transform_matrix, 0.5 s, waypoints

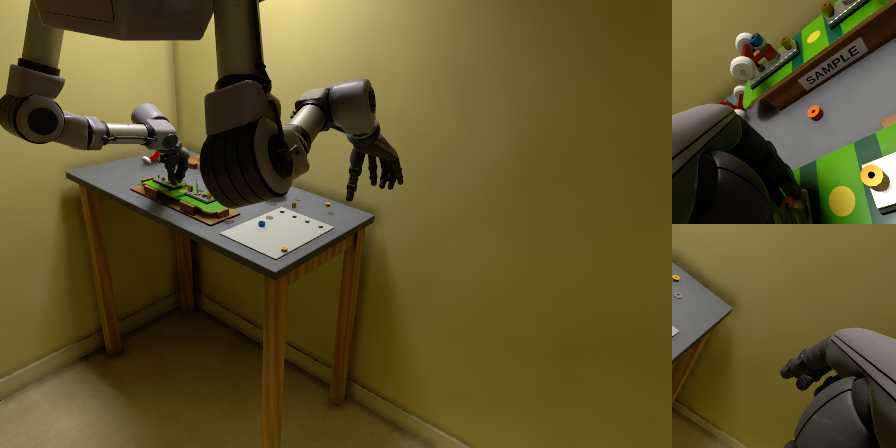R 306 -330 1006, 0 0 -100, 100 0 0, 96, tips 15 -12 123, 26 105 124, 5 106 125, -16 106 122, -40 102 103. L 316 323 846, -4 12 -99, -96 -29 1, 7, tips 16 -36 124, 21 -58 126, 5 -58 125, -11 -40 66, -27 -38 59. Base. Camera -499 -775 1348, 76 48 -43, 57 -82 8
right matrix: 0.000 1.000 -0.001 0.306 1.000 0.000 0.001 -0.330 0.001 -0.001 -1.000 1.006; gripper: 0.096; thumb: 0.015 -0.012 0.123; index: 0.026 0.105 0.124; middle: 0.005 0.106 0.125; ring: -0.016 0.106 0.122; little: -0.040 0.102 0.103
left matrix: 0.284 -0.958 -0.044 0.316 -0.950 -0.287 0.124 0.323 -0.132 0.006 -0.991 0.846; gripper: 0.007; thumb: 0.016 -0.036 0.124; index: 0.021 -0.058 0.126; middle: 0.005 -0.058 0.125; ring: -0.011 -0.040 0.066; little: -0.027 -0.038 0.059
base: 0.000 0.000 0.000

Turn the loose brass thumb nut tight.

right matrix: 0.000 1.000 0.000 0.306 1.000 0.000 0.000 -0.329 0.000 0.000 -1.000 1.006
left matrix: -0.778 -0.620 0.096 0.314 -0.615 0.784 0.082 0.325 -0.126 0.005 -0.992 0.846; gripper: 0.000; thumb: 0.017 -0.055 0.117; index: 0.020 -0.047 0.121; middle: 0.005 -0.048 0.121; ring: -0.011 -0.040 0.060; little: -0.027 -0.038 0.054
